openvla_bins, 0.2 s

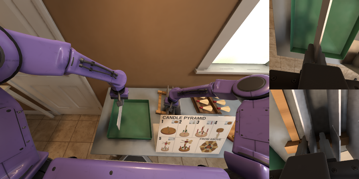R 277 161 761, 0 64 77, 97 18 -15, 26. L -83 84 572, 0 64 77, 100 1 -1, 6. Base. Camera 745, 0 -64 -77

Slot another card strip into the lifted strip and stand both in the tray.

128 128 128 128 128 128 0 128 128 128 128 128 128 0 128 128 128
